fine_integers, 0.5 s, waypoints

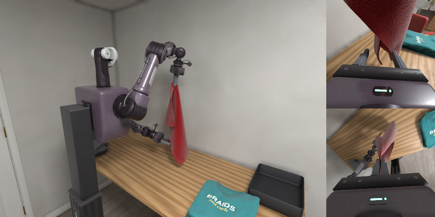R 518 -125 663, 0 21 -98, -35 -92 -19, 3. L 532 -73 209, 42 -86 -29, -90 -43 -1, 68. Base. Camera -413 -844 779, 73 64 -24, 66 -75 0
51769,-12528,66259,-28885,5224,577,279,53250,-7306,20882,17896,-11315,13298,6774,0,0,0

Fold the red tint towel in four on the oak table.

51769,-12502,66311,-28904,5181,565,55,53205,-7344,20886,17945,-11330,13229,6774,5,63,1
